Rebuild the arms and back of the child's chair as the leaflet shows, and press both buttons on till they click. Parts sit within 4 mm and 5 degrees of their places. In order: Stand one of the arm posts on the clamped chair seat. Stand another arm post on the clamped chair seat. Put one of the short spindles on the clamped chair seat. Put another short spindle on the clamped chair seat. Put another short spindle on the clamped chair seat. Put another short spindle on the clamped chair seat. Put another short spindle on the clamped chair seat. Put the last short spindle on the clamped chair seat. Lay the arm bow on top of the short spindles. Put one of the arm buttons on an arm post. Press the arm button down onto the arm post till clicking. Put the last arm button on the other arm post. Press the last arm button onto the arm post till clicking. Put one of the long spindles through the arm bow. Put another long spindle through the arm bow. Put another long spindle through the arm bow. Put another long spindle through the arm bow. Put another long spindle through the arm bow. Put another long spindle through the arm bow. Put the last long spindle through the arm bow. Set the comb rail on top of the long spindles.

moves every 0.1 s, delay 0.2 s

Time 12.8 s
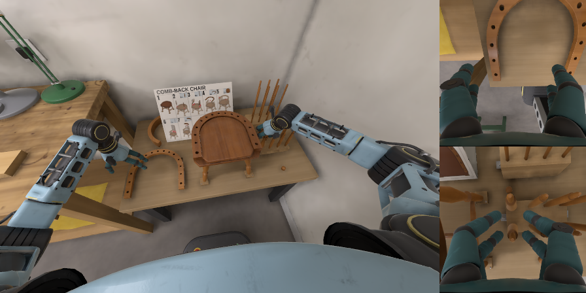C554 R558640368494590543599500512031t519476631i519523631m481523631r481476631e605575284 L403637322500600500599500514112t519566631i519434631m481434631r481566631e392592247 E492554

Rt500505500i500495500m500495500r500505500
hold
Rt500506500i500495500m500495500r500505500
Rt500506500i500495500m500495500r500505500
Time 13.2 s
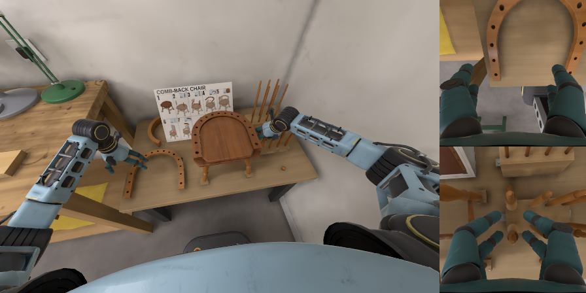C554 R558641369494590543599500512027t519478631i519522631m481522631r481478631e605575284 L403637322500600500599500514112t519566631i519434631m481434631r481566631e392592247 E492554

Rt500505500i500495500m500495500r500505500
Rt500506500i500495500m500495500r500505500
Rt500506500i500495500m500499500r500501500
Rt500506500i500495500
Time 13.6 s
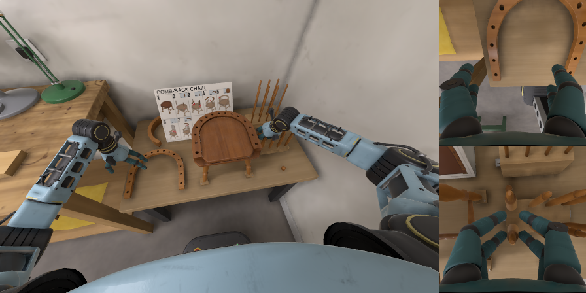C554 R558641368494590543599500512015t519485631i519516631m481517631r481483631e605575284 L403637322500600500599500514112t519566631i519434631m481434631r481566631e392592247 E492554

Rt500506500i500495500
Rt500506500i500495500
Ri500495500
Ri500495500
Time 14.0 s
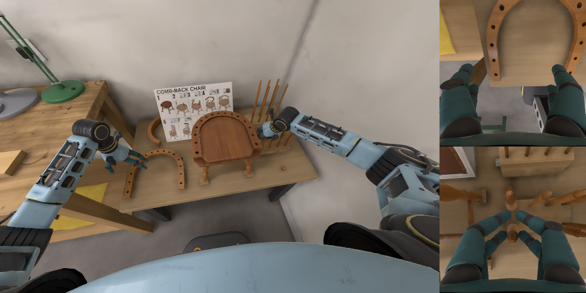C554 R558641369494590543599500512002t519492631i519510631m481517632r481483632e605575284 L403637322500600500599500514112t519566631i519434631m481434631r481566631e392592247 E492554

R500499499t500502498i500497498m500495498r500505498
R500495499t500504498i500495498m500493498r500507498
R500491499i500495497m500493498r500508498
R500486500m500493498r500507498
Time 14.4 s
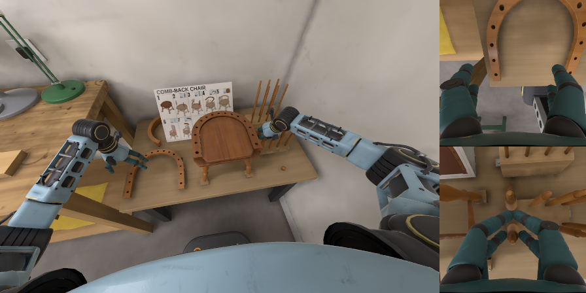C554 R558641368494590543599500512000t519494631i519508631m481516631r481483631e605575284 L403637322500600500599500514112t519566631i519434631m481434631r481566631e392592247 E492554

R500483500
R500481500
R500481499
R500486499i500495498
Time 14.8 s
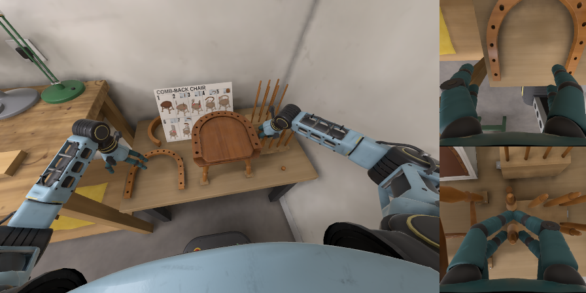C554 R558636369494590543599500512000t519495631i519508631m481516631r481484631e606574284 L403637322500600500599500514112t519566631i519434631m481434631r481566631e392592247 E492554

Ri500496498
hold
hold
R500499499
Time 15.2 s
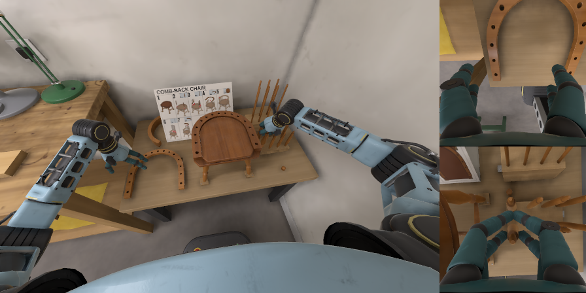C554 R558632369494590543599500512000t519495631i519508631m481516631r481484631e606573284 L403637322500600500599500514112t519566631i519434631m481434631r481566631e392592247 E492554

hold
R500493499t500502499
R500484499
R500469499e503488503
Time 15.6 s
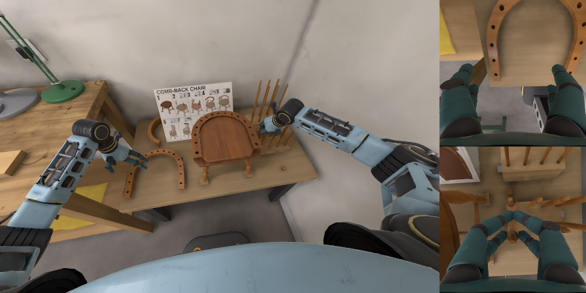C554 R558632369494590543599500512000t519495631i519508631m481516631r481484631e606572284 L403637322500600500599500514112t519566631i519434631m481434631r481566631e392592247 E492554

R500454499e504483504
R499441499e504479505
R498434498i500496498
R494430497
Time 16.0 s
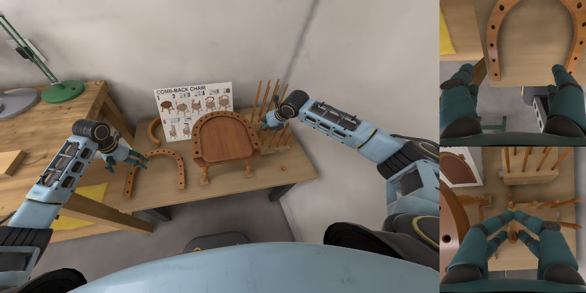C554 R558619369494590544599500512000t519495631i519508631m481516631r481484631e608568284 L403637322500600500599500514112t519566631i519434631m481434631r481566631e392592247 E492554

R490430494
R482432491499499500500
R473436487499498499500
R463442482500497499500
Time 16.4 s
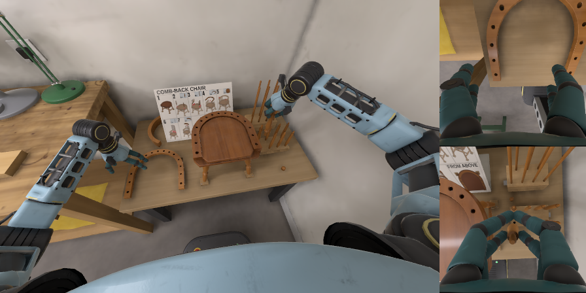C554 R555597367494590544599500512000t519495631i519508631m481516631r481484631e608562287 L403637322500600500599500514112t519566631i519434631m481434631r481566631e392592247 E492554

R454451478500496500500
R447462474500496500500e473489525
R442472472499496500500t500502499i500497499e470492525
R438482471500496500500e466495525
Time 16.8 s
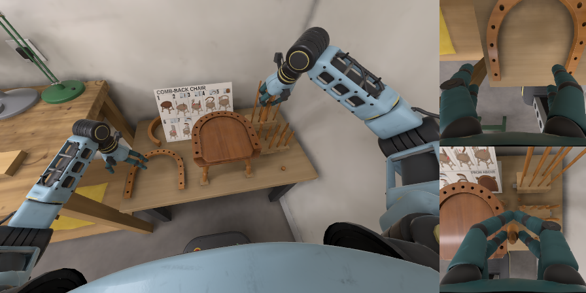C554 R541580361493590543599500516000t519495631i519508630m481516631r481484631e602558294 L403637322500600500599500514112t519566631i519434631m481434631r481566631e392592247 E492554

R436490470500495500500e463498524
R436496469500495500500e460499523
R436499469500495500500e458500521
R436500469500495500500e453498520
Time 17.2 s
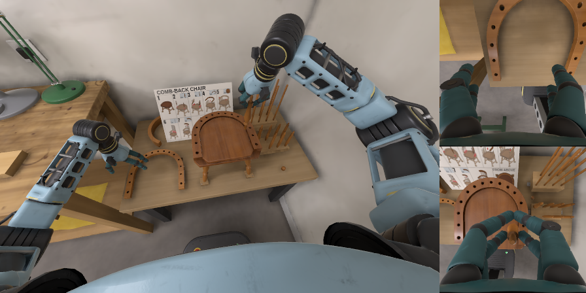C554 R521576352491590543598500521000t519495631i519508631m481516631r481484631e590557302 L403637322500600500599500514112t519566631i519434631m481434631r481566631e392592247 E492554

R435501469500495500500e450498518
R436501469500495501500e448497515
R436501468500495501500
R439504470500495501500
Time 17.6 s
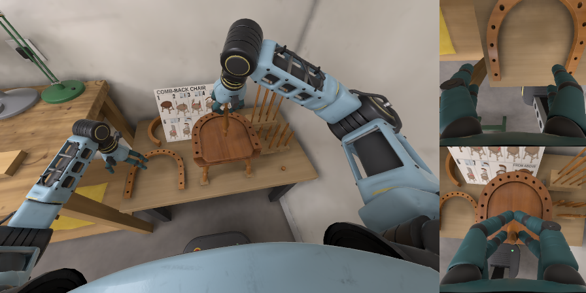C554 R499576342490590542597499526000t519495631i519508631m481516631r481484631e575556308 L403637322500600500599500514112t519566631i519434631m481434631r481566631e392592247 E492554

R443510472500495501500
R455516478
R472521485
R487519492
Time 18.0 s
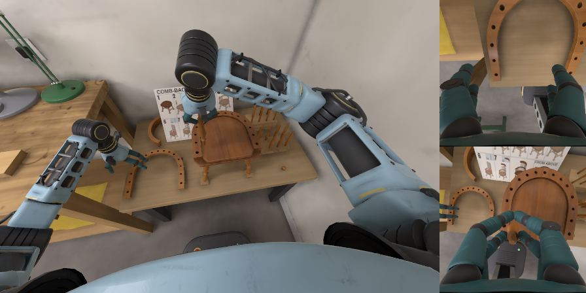C554 R480579333487590542595499531000t519495631i519508631m481516631r481484631e559556310 L403637322500600500599500514112t519566631i519434631m481434631r481566631e393592247 E492554

hold
hold
hold
hold
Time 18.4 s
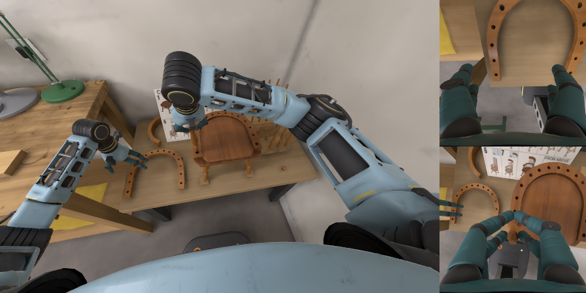C554 R476584331487590542595500531000t519495631i519508631m481516631r481484631e556559309 L403637322500600500599500514112t519566631i519434631m481434631r481566631e393592247 E492554

hold
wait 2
R503499500
hold
hold
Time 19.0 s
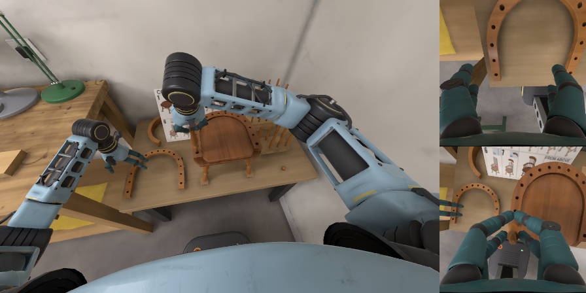C554 R477584332486590542595500531000t519495631i519508631m481516631r481484631e556559309 L403637322500600500599500514112t519566631i519434631m481434631r481566631e393592247 E492554

hold
hold
R501504498
R501509498
R501513498
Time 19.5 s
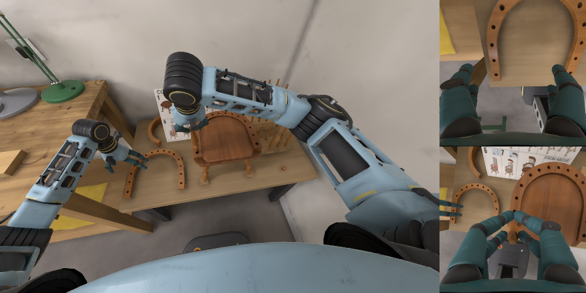C554 R477584332486590542595500531000t519495631i519508631m481516631r481484631e557559309 L403637322500600500599500514112t519566631i519434631m481434631r481566631e393592247 E492554

R501515498e503504499
R501516498
R502516498
R502512499
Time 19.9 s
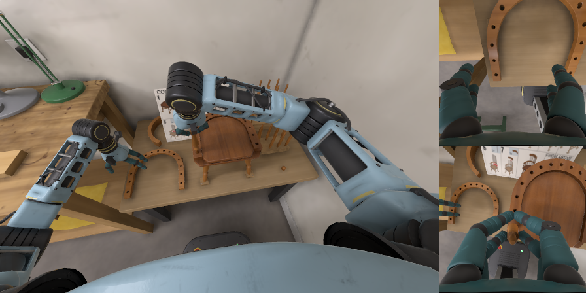C554 R477589331486590542595500531000t519495631i519508631m481516631r481484631e558561309 L403637322500600500599500514112t519566631i519434631m481434631r481566631e393592247 E492554

hold
hold
Rt500501499
hold
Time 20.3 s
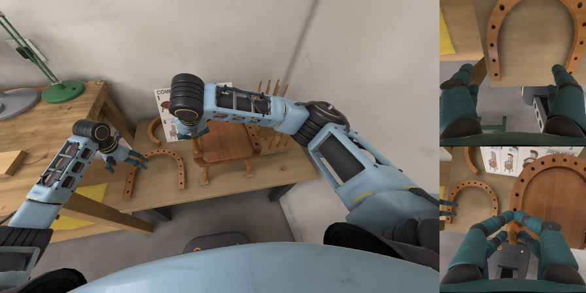C554 R477592331486590542595500531000t519495631i519508631m481516631r481484631e558562309 L403637322500600500599500514112t519566631i519434631m481434631r481566631e393592247 E492554

hold
Rt500500499i500499498m500494498r500505498
Rt500492501i500506500m500500499r500500499
Rt500483501i500514501m500505500r500494500
Rt500482501i500516501m500507500r500493500
Rm500507500r500493500
Rm500504500r500496500
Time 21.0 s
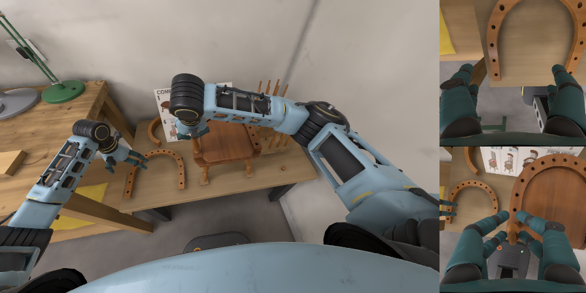C554 R477592331486590542595500531021t519481631i519518631m481519631r481480631e558562309 L403637322500600500599500514112t519566631i519434631m481434631r481566631e393592247 E492554

Rt500499500i500502500
hold
R501499499t500501500i500499500
hold
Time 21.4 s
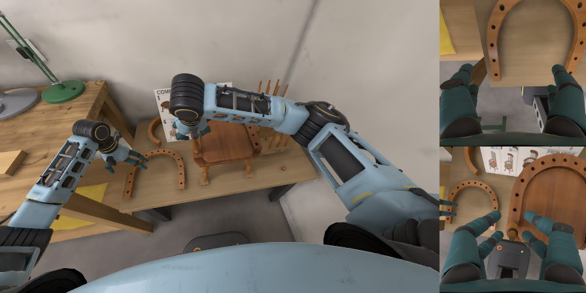C554 R477592331486590542595500531032t519476631i519524631m481523631r481476631e558562309 L403637322500600500599500514112t519566631i519434631m481434631r481566631e393592247 E492554

R501493499
R501483499
R504469501
R509456505
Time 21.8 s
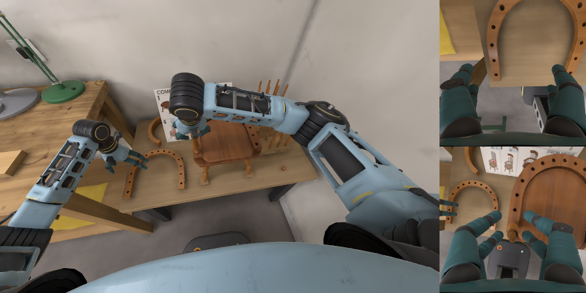C554 R477590331486590541595500531031t519476631i519524631m481523631r481476631e558562309 L403637322500600500599500514112t519566631i519434631m481434631r481566631e393592246 E492554

R520461512500501500500
R536481523500502500500e528492500
R550504532500504500500e543503496
R557518537500504500500e550509492
